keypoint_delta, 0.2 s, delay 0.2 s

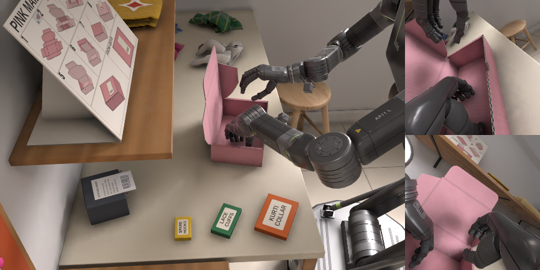R 134 809 1121, -62 78 1, -78 -62 12, 30, tips 15 24 124, 21 70 125, 4 69 125, -12 70 122, -27 72 109. L 111 933 1004, -1 100 1, 23 1 -97, 61, tips 15 -7 124, 21 -84 126, 4 -84 125, -13 -85 122, -28 -87 109. Base. Camera 1750, -2 66 75, 100 2 0

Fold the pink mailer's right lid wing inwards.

R497501501509505499500501496t500499500i500502500m500502500r500502500l500502500 L504483500501499495499500504t500499501i500498500m500498500r500498500l500500500 B500500500
